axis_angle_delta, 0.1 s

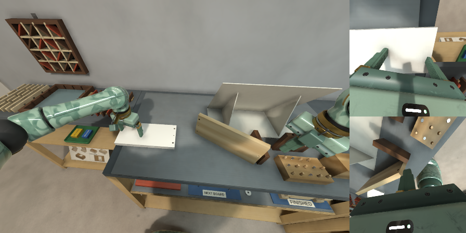R 406 -338 161, 9 16 -98, -76 -63 -17, 0. L 522 248 39, 2 0 -100, 26 97 0, 100. Base. Head 5 46. Camera 165 5 526, 70 6 -72, 8 -100 0

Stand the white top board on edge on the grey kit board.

right position: 0.1 0.1 0.0; rotation: -0.54 0.84 -0.06 0.1
left position: -0.3 0.2 -0.1; rotation: -0.11 0.99 0.01 0.5; gripper: 10.0
base: 0.0 0.0 0.0
